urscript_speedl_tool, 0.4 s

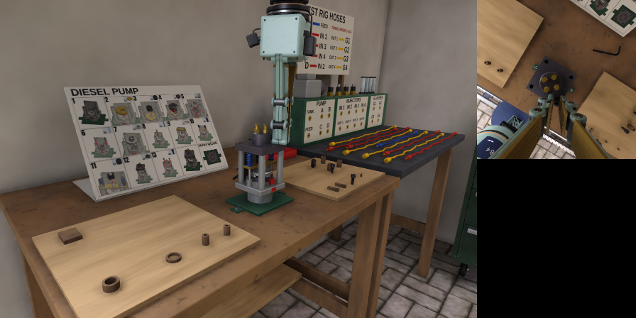R 99 123 682, -1 100 0, 37 1 93, 12. Camera 283, 0 26 97, 100 -1 0

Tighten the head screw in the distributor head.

speedl(in_tool([0.000, 0.000, 0.000, 0.00, 0.00, 0.00]), a=5)
rq_move(216)
